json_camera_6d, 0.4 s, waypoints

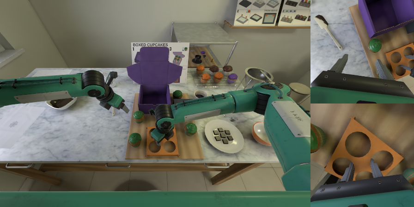R 36 188 637, 0 67 74, 70 -53 48, 43. L -177 17 611, 17 41 90, 87 37 -33, 82. Base. Head 0 48. Camera 631, 0 -67 -74
{"right": {"position": [0.036, 0.188, 0.637], "rotation": [-0.714, -0.518, 0.471, 0.700, -0.530, 0.479], "gripper": 0.043}, "left": {"position": [-0.177, 0.017, 0.611], "rotation": [0.469, -0.834, 0.292, 0.867, 0.372, -0.331], "gripper": 0.082}, "base": [0.000, 0.000, 0.000], "head": [-0.002, 0.836]}

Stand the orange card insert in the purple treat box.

{"right": {"position": [0.035, 0.153, 0.599], "rotation": [-0.722, -0.516, 0.460, 0.691, -0.529, 0.492], "gripper": 0.039}, "left": {"position": [-0.177, 0.017, 0.612], "rotation": [0.469, -0.834, 0.292, 0.867, 0.371, -0.331], "gripper": 0.082}, "base": [0.000, 0.000, 0.000], "head": [-0.005, 0.835]}
